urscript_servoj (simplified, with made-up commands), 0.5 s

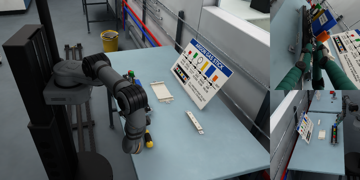R joints 20 36 81 107 14 88 -121, 395 -3 69, 9 98 -17, 2 16 99, 13. Torso joints 787. Base. Camera 384 -911 846, -1 81 -59, 100 1 0
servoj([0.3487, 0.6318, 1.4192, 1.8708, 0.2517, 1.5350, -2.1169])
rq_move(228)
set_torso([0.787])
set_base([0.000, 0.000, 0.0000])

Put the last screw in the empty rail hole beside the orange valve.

servoj([0.3517, 0.6276, 1.4492, 1.8433, 0.2544, 1.5323, -2.1178])
rq_move(234)
